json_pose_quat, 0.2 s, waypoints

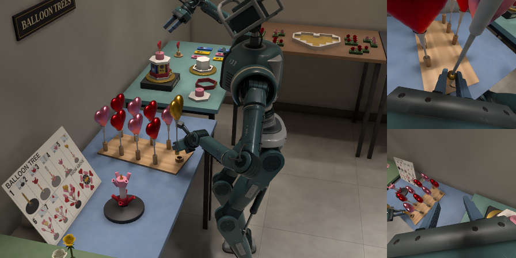R 404 -425 485, 72 32 -62, 41 -91 0, 55. L 357 98 106, 47 -63 -62, -80 -60 0, 20. Base. Camera 325 1820 1217, -2 -86 -51, -100 2 1
{"right": {"position": [0.404, -0.425, 0.485], "rotation": [0.093, -0.879, -0.188, -0.428], "gripper": 0.055}, "left": {"position": [0.357, 0.098, 0.106], "rotation": [0.195, 0.805, -0.403, 0.389], "gripper": 0.020}, "base": [0.000, 0.000, 0.000]}

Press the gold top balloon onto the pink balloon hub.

{"right": {"position": [0.404, -0.424, 0.485], "rotation": [0.090, -0.881, -0.189, -0.425]}, "left": {"position": [0.376, 0.140, 0.127], "rotation": [0.202, 0.799, -0.410, 0.390], "gripper": 0.019}}
